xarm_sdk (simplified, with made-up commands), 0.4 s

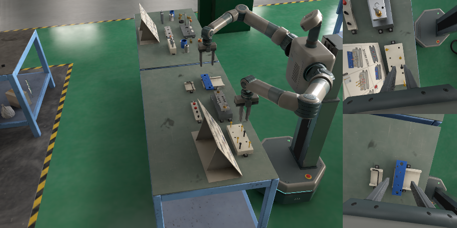R 635 -360 164, 0 0 -100, -100 -6 0, 76. L 525 300 157, 0 -1 -100, -100 -4 0, 26. Base. Camera 1010 1671 1360, -3 -78 -63, -100 8 -5
right.set_servo_cartesian([634.8, -360.0, 164.2, -179.9, 0.0, -86.6])
right.set_gripper_position(507)
left.set_servo_cartesian([525.5, 299.8, 157.0, -179.9, -0.5, -87.5])
left.set_gripper_position(175)
base.move(0.0, 0.0, 0.0)

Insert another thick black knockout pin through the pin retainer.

right.set_servo_cartesian([635.1, -360.0, 163.9, -180.0, -0.1, -86.6])
left.set_servo_cartesian([518.2, 325.5, 91.9, -180.0, -0.1, -87.5])
base.move(0.0, -0.1, 0.0)
